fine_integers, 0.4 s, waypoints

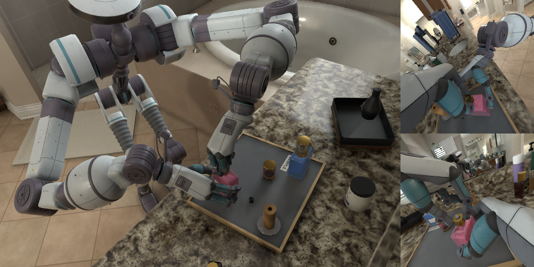R 780 25 59, -5 79 -61, 100 7 0, 72, tips 22 11 153, 30 103 155, 6 104 154. L 780 29 122, 1 -2 -100, -47 88 -2, 11, tips 22 -34 153, 24 -78 154, 9 -55 79. Camera 1270 -264 809, -65 31 -69, 52 85 -10
78021,2463,5918,-16024,-17182,-7962,7197,2151,1120,15348,3000,10349,15457,570,10367,15443,78002,2871,12179,-7602,30442,-268,1133,2162,-3449,15269,2351,-7761,15423,905,-5483,7897

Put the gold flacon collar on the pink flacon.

78052,2451,5904,-16024,-17177,-7962,8064,2148,804,15350,3002,10705,15457,568,10722,15442,78035,2841,12083,-7603,30443,-268,0,2257,-4758,14906,2540,-6533,15059,906,-5485,7887
